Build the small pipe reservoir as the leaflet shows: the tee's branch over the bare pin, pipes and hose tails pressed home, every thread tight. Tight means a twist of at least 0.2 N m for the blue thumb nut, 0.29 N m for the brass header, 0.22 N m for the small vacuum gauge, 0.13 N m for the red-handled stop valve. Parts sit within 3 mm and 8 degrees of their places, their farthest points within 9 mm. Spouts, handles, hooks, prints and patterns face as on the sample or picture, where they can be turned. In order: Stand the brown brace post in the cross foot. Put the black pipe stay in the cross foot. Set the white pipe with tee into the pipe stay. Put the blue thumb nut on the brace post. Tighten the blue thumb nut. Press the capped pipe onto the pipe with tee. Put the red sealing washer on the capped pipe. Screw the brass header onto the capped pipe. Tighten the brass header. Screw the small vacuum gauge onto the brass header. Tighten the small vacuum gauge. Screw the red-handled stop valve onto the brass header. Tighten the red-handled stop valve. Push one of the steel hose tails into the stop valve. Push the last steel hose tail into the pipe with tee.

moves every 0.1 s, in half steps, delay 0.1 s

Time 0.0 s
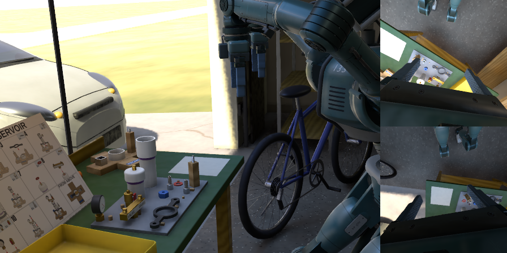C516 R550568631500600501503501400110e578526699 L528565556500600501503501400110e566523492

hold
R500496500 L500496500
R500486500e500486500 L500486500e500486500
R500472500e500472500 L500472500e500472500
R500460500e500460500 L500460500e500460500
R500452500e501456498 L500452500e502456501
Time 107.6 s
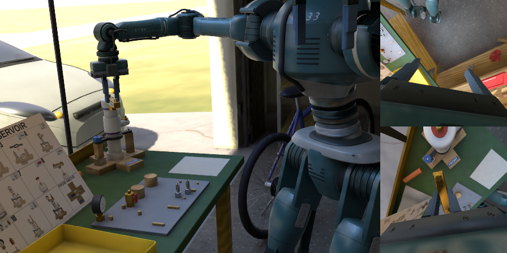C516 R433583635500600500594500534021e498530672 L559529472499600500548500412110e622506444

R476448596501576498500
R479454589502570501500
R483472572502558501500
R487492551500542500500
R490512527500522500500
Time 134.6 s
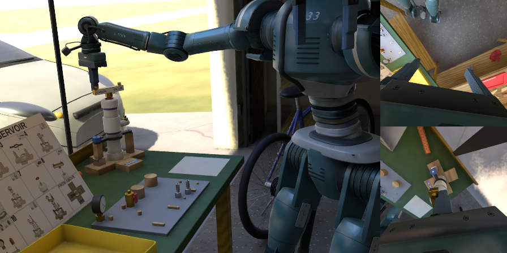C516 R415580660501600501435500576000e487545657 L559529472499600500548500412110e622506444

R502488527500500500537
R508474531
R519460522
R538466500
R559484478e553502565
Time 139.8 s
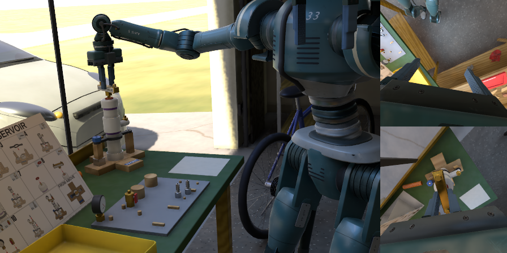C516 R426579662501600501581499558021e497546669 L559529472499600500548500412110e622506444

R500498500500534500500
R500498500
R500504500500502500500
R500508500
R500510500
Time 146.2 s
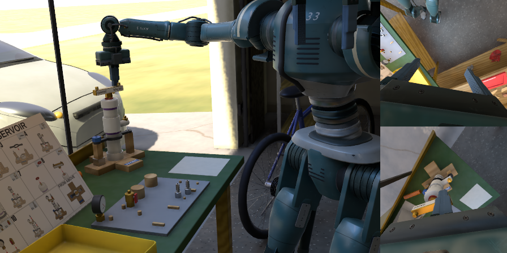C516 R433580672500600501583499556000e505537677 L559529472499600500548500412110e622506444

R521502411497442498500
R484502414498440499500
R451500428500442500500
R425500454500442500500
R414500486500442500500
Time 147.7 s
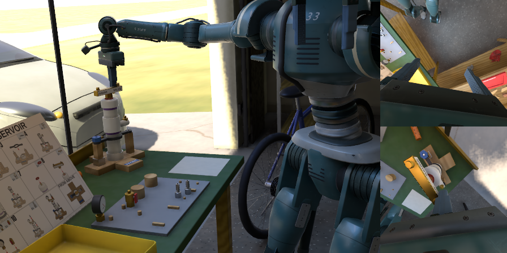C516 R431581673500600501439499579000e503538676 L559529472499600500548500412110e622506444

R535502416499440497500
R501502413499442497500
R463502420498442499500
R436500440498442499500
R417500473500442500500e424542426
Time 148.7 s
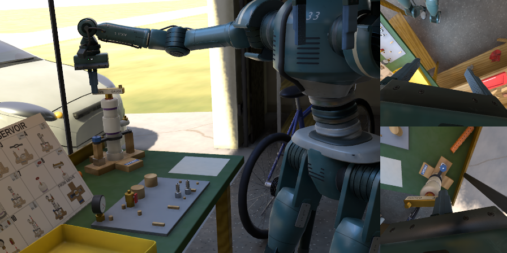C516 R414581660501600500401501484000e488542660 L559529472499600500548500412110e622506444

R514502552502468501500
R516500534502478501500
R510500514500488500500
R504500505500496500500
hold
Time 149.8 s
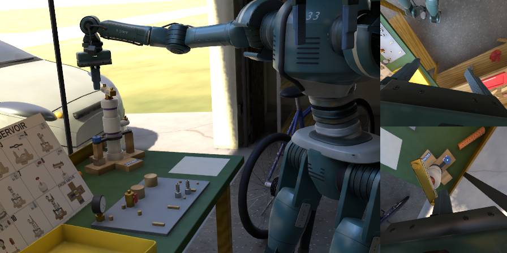C516 R416579665501600501407501463003e489540661 L559529472499600500548500412110e622506444

R545472486
R565490494
R549498498
R520500498
hold
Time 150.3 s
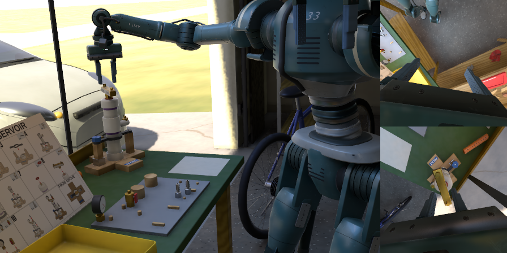C516 R426574662500600501407501463037e497539671 L559529472499600500548500412110e622506444

hold
hold
hold
hold
R500512500500494500500
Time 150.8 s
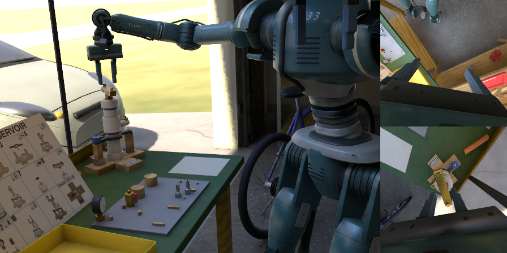C516 R426574662501600501407501463037e497539671 L559529472499600500548500412110e622506444

R501524503500488500492
R501528503500490500500
R500526500
R501520498
R500512500
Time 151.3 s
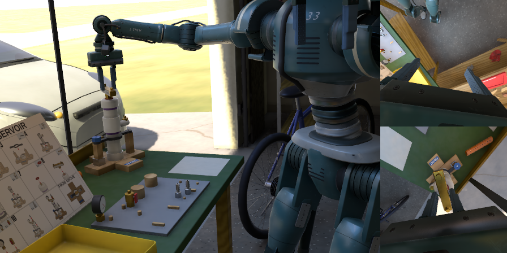C516 R426580662501600501410501457029e498540672 L559529472499600500548500412110e622506444

hold
R500500500500500500471
hold
R500500500
hold
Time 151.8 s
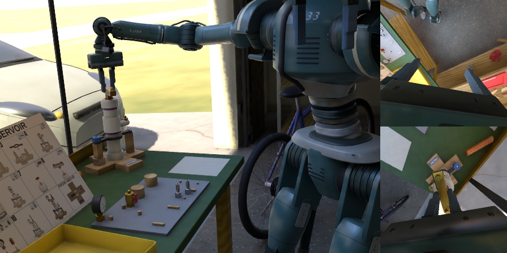C516 R426581662501600501410501457021e499540672 L559529472499600500548500412110e622506444

hold
hold
R500510500500534500500
R500518500498568499500
R500520500498590499500
R500522500498598499500
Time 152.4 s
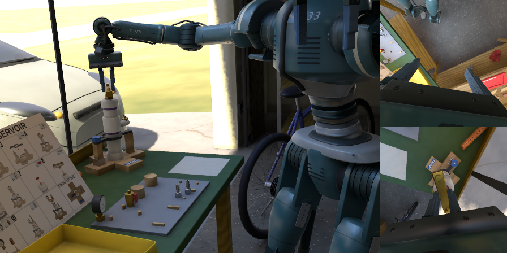C516 R426581662501600501401501487021e498540672 L559529471499600500548500412110e622506444

R500522500498588499500
R500522500498570499500
R500522500498550499500
R500522500498536499500
R500522500498520499500
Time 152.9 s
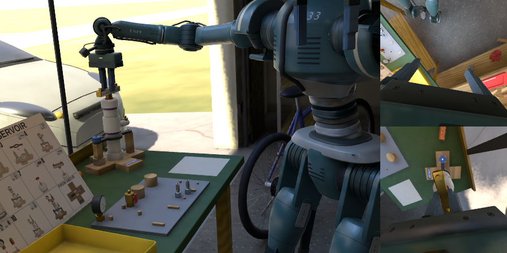C516 R426581662500600501413500549021e498540672 L559530471499600500548501412110e622506444

hold
hold
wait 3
R500524500499516497500
R500526500499526497500
R500526500499520497500
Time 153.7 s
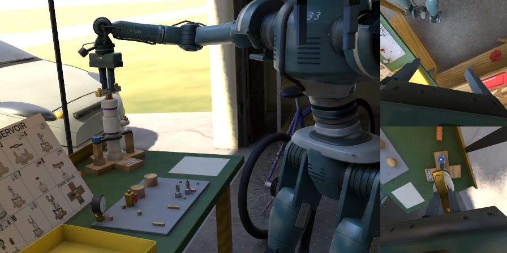C516 R426581662500600501417500556021e498540672 L559529471499600500548500412110e622506444

hold
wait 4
R500520500
R500514500
R500506500499502497500
R500502500499500497510
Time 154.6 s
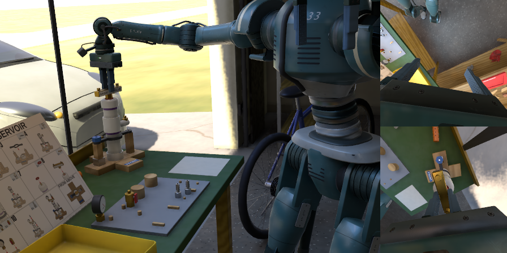C516 R426581662500600501421500561021e499540672 L559529472499600500548500412110e622506444

R500500500
hold
R500498500500500500500
R500496500
R500480500
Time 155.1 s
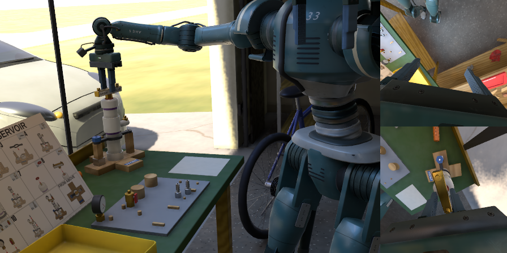C516 R426581662501600501421501561031e498540672 L559529472499600500548500412110e622506444

R500460500
R499442497
R500436493500502500500
R501454477500514500500
R502482456500530500503
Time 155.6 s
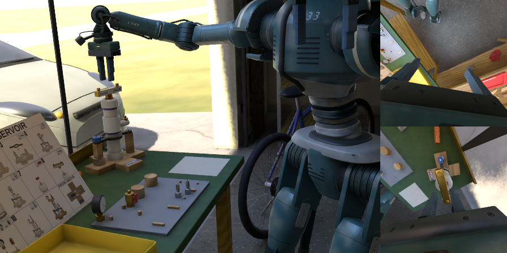C516 R426570662501600501421501561031e496539670 L559529472499600500548500412110e622506444

R504516427500548500500
R506538404498564499500
R507550393498570499500
R505550392498572499504
R505552387498572499500
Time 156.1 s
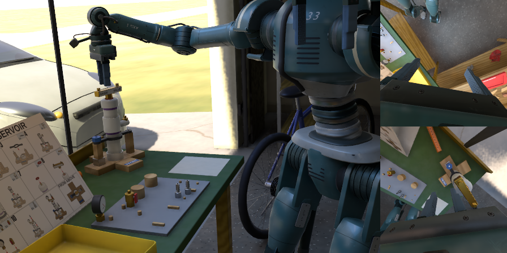C516 R427574642501600501456500590034e493543666 L559529472499600500548500412110e622506444

R507552388498572499500
R506550390498572499500
R506550390498574499503
R504550389498574499500
R506550390498574499500
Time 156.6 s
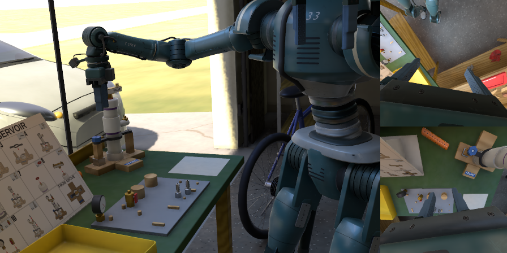C516 R428587612501600500520500598041e487553654 L559529472499600500548500412110e622506444

R507552388500574500500
R506552390500574500500
R504550389498572499500
R505550392498572499503
R505550392500572500500
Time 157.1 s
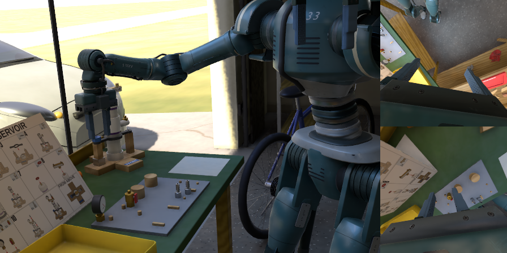C516 R430601583501600500577500564041e482563634 L559529472499600500548500412110e622506444

R504550389500574500500
R504548389498572499500
R506548397498568499500
R505550418500556500500
R503550440500542500500
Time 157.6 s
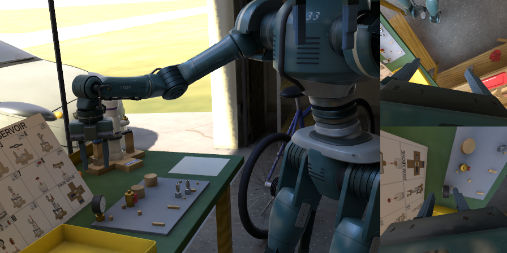C516 R432614554501600500600499505044e482568609 L559529472499600500548500412110e622506444

R500542467499522502500
R499532487499508502500
R500518500
R500506500
hold
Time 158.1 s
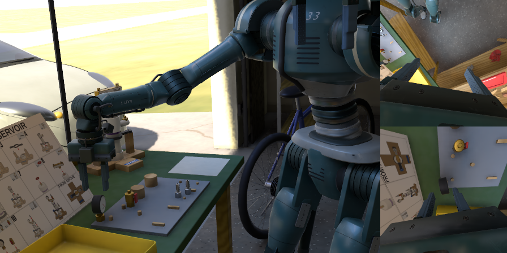C516 R432624546500600500599500485044e484569600 L559529472499600500548500412110e622506444

R500500500
hold
hold
R503516502
R505534503501498498500
R505544503
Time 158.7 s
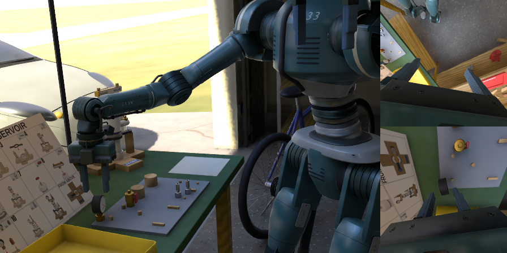C516 R432626546500600500599500485044e485570600 L559529472499600500548500412110e622506444

R500542500
R500536500
R500526500
R500514500
hold
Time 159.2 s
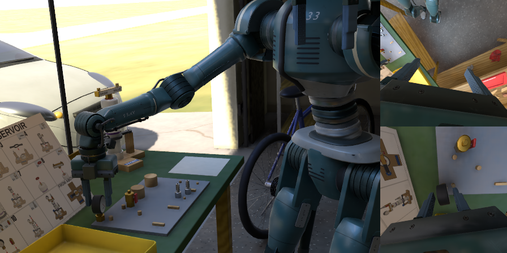C516 R433636546501600500599499486044e486572598 L559529472499600500548500412110e622506444

hold
R500500500501500503460
R500500500501500503460
R500500500500500500460
hold
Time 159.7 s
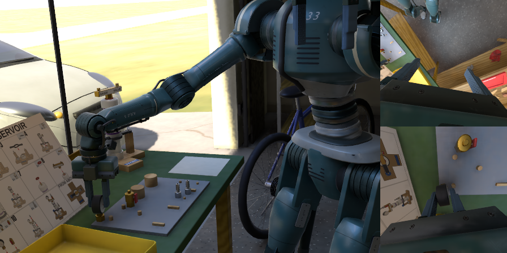C516 R433636546499600501599501486026e487572598 L559529472499600500548500412110e622506444

hold
hold
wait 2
R500478500
R500454504500498500500
R497436519500482500500
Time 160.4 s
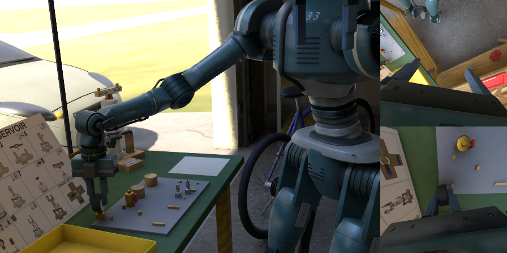C516 R433633546500600500599500486022e486572598 L559529472499600500548500412110e622506444

R496430540500464500500
R492434561500444500500
R491442577500430500500
R489448583500424500500
R488446585502422501500e494480577
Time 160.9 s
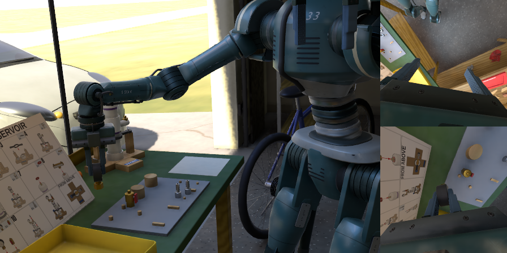C516 R431616561500600500595500531022e482568613 L559529472499600500548500412110e622506444

R489448583502422501500e497478572
R489448583502420501500e498472570
R489446583500422500500e500470567
R489446583500422500500
R489448583501422503500
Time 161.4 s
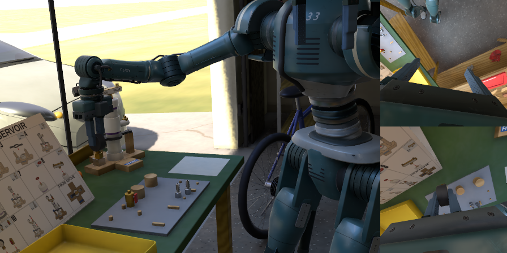C516 R428602583500600500552500586022e481562632 L559529472499600500548500412110e622506444

R489448583501422503500
R489448583502422501500
R488448585502422501500
R489448583502422501500
R489448583501422498500
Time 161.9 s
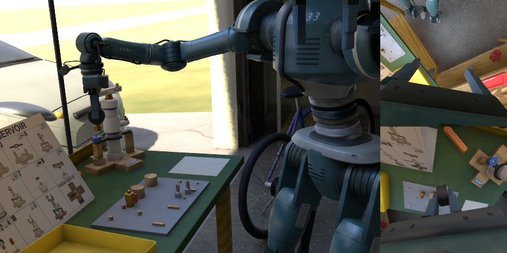C516 R425588605500600499483501599022e483552648 L559529472499600500548500412110e622506444

R489446583500422500500
R488446585502420501500
R489448583502422501500
R489448583502422501500
R489448583502422501500
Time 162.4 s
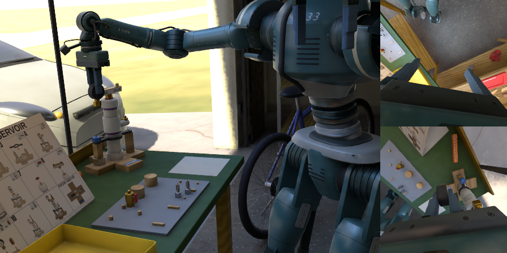C516 R422574627501600499422501563022e486543657 L559529472499600500548500412110e622506444

R489448583502422501500
R488448582502422501500
R488452578502426501500
R491470563503438502500
R494492543502454501500
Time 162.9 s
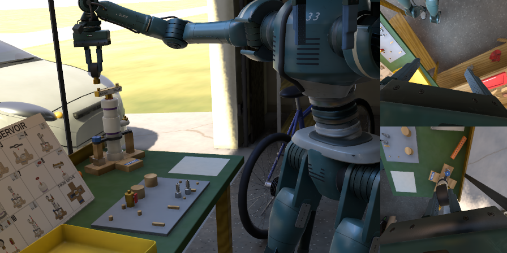C516 R420561649501600500400501500022e487535659 L559529472499600500548500412110e622506444

R496512526502474501500
R497522512
R501518503
hold
hold
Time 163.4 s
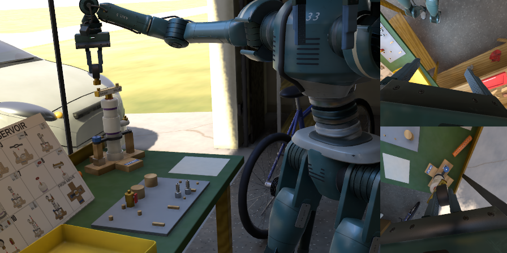C516 R419564654501600501401501484022e488535661 L559529472499600500548500412110e622506444

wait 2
R504508498
R507518497499500497500
R504522498
R501520498
R500518500
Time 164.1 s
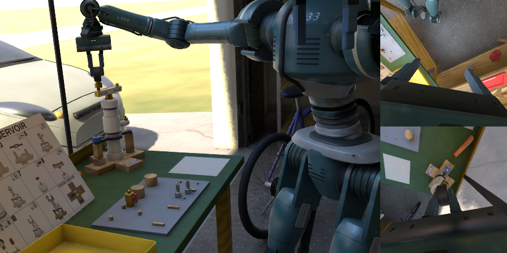C516 R420566653502600501401502484022e489536662 L559529472499600500548500412110e622506444

R502516501
R502518501
R500518500500504500500
R499518502500518500500
R499518502500532500500
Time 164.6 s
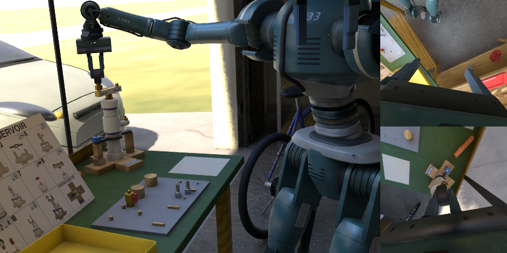C516 R420568653501600500401501485022e489537662 L559529471499600500548500412110e622506444

R499518502500540500500
R499518502500538500500
R499518502500524500500
hold
hold
